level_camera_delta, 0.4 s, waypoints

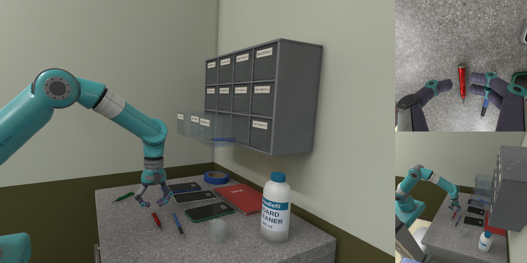R -127 336 665, -1 100 0, 91 0 41, 22, tips 0 -19 108, 10 18 109, -10 18 109. Camera 372, 0 15 99, 100 -2 0

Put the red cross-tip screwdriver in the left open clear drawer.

R500537500500500500499t500500500i500500500m500499500
